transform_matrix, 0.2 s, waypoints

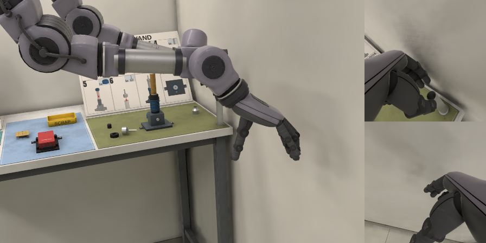R 601 -164 114, 0 0 -100, 100 0 0, 96, tips 15 -12 123, 26 105 124, 5 106 125, -16 106 122, -40 102 103. L 575 390 104, 18 4 -98, -26 -96 -9, 33, tips 15 -23 125, 23 -71 126, 5 -70 126, -11 -40 66, -27 -38 59. Base. Camera 412 -1050 477, 3 95 -30, 100 -5 -7
right matrix: 0.000 1.000 0.001 0.601 1.000 0.000 -0.001 -0.164 -0.001 0.001 -1.000 0.114; gripper: 0.096; thumb: 0.015 -0.012 0.123; index: 0.026 0.105 0.124; middle: 0.005 0.106 0.125; ring: -0.016 0.106 0.122; little: -0.040 0.102 0.103
left matrix: 0.948 -0.261 0.182 0.575 -0.272 -0.962 0.038 0.390 0.165 -0.086 -0.983 0.104; gripper: 0.033; thumb: 0.015 -0.023 0.125; index: 0.023 -0.071 0.126; middle: 0.005 -0.070 0.126; ring: -0.011 -0.040 0.066; little: -0.027 -0.038 0.059
base: 0.000 0.000 0.000

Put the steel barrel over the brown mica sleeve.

right matrix: 0.000 1.000 0.000 0.601 1.000 0.000 0.000 -0.164 0.000 0.000 -1.000 0.113
left matrix: 0.948 -0.256 0.188 0.575 -0.267 -0.963 0.035 0.390 0.173 -0.083 -0.981 0.103; index: 0.022 -0.071 0.126
